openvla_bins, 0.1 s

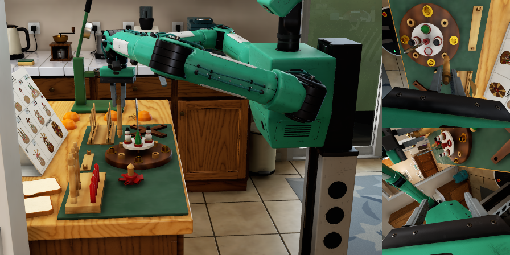R -107 -198 1912, 24 66 -71, 10 71 70, 80. L -242 -82 1720, -1 95 31, -100 -3 7, 18. Base. Camera 632, 1 -95 -30

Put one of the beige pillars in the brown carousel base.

128 128 128 128 128 128 185 128 128 128 128 128 128 20 128 128 128
